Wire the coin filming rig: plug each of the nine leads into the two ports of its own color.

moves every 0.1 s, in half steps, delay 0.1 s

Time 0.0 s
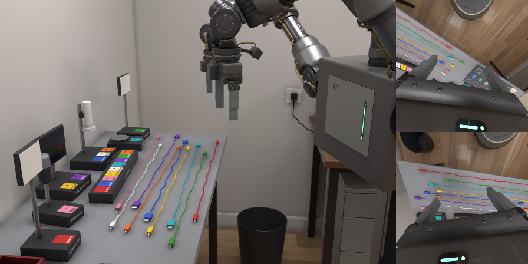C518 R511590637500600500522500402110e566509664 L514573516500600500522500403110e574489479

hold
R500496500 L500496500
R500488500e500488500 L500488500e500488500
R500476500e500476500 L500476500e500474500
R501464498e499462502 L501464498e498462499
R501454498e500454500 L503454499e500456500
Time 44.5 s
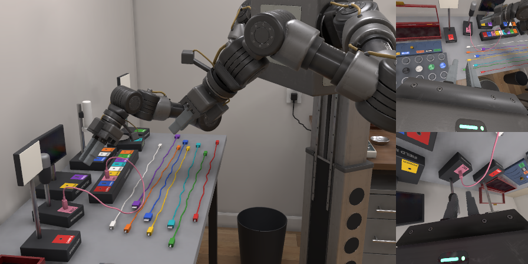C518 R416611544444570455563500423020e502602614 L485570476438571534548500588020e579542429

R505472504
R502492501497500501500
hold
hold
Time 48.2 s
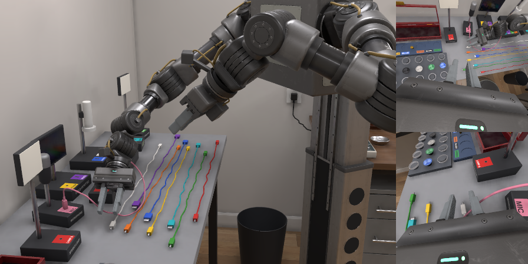C518 R435642517491557418401499510032e471576623 L485570476438571534548500588020e579542429

R510528516501496498500
R508532515500496500500
R507536512500496500500
R505532509
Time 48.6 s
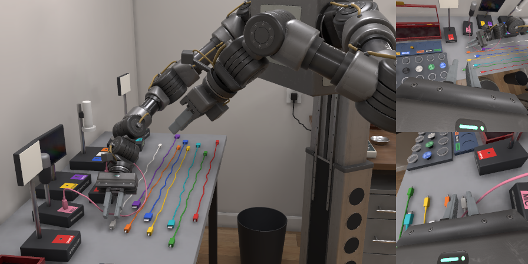C518 R436648520494558419400500508021e472578623 L485570476438571534548500588020e579542429

R502524505
R500516504
R499508502
hold
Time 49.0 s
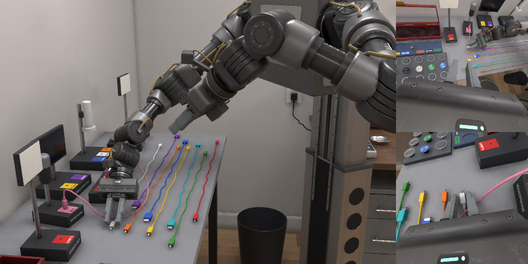C518 R437652520494558419400500507021e474580621 L485570476438571534548500588020e579542429

hold
hold
R500500500500500500479
hold
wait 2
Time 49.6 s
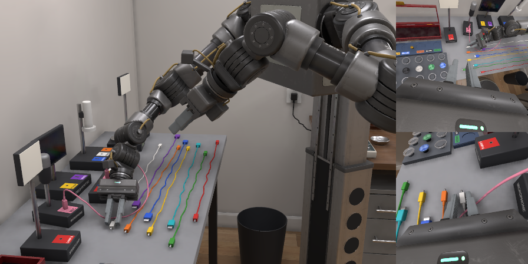C518 R437652520494558419400500507013e474580621 L485570476438571534548500588020e579542429

hold
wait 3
R500478491
R498454477
R496422456
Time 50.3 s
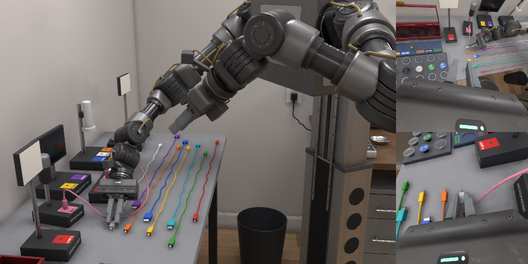C518 R437649519494558418400500507012e472578621 L485570476438571534548500588020e579542429

R495400445499502497500e479464483
R496380452497512488500
R497374474493524477500
R494382508489536464500
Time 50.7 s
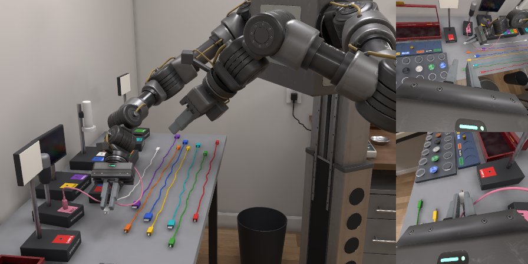C518 R436629510493557418401506513012e468572622 L485570476438571534548500588020e579542429

R492396536484546455500
R491420560483550448500
R492438572482550445500
R490454577480550444500
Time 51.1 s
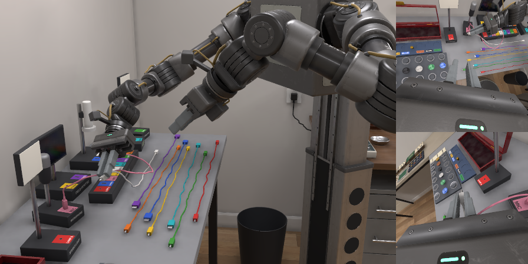C518 R435611516485553417413533537012e467573632 L485570476438571534548500588020e579542429

R490464577480550444500
R491472580478550443500
R492478578478548443500
R492482578477550440500
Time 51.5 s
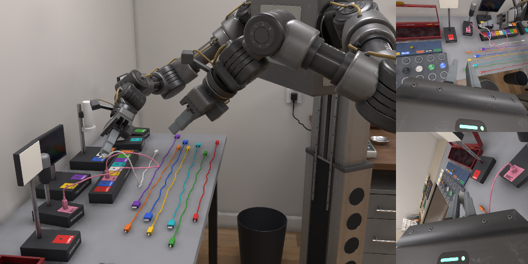C518 R433603533474549417454570555012e472581651 L485570476438571534548500588020e579542429

R490484577477550440500
R492488578477550440500
R490490577478550439500
R492492578478550439500
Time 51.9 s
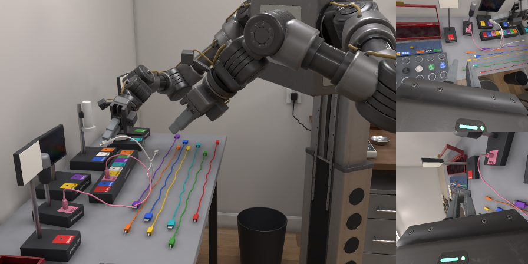C518 R431600547467548419499586551012e476584660 L485570476438571534548500588020e579542429

R490496577480550440500
R491500580482552440500
R489504579482554440500
R491506580482556440500
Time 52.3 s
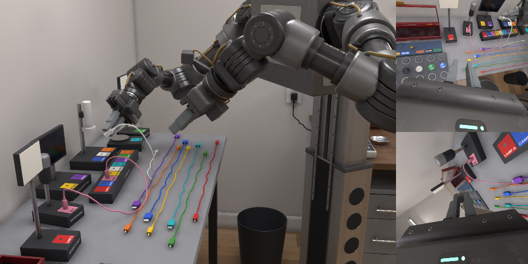C518 R429599565459553426555579527012e481584671 L485570476438571534548500588020e579542429

R490510582484558441500
R490514582485558444500
R489520583486560447500
R490526586487562449500
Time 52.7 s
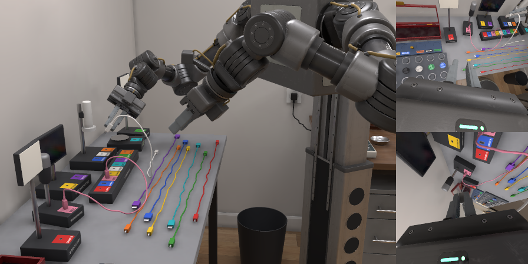C518 R427601579455561435583556495012e482582677 L485570476438571534548500588020e579542429

R490532586488564450500
R491544584489566453500
R492560578489566457500
R495584562489568462500
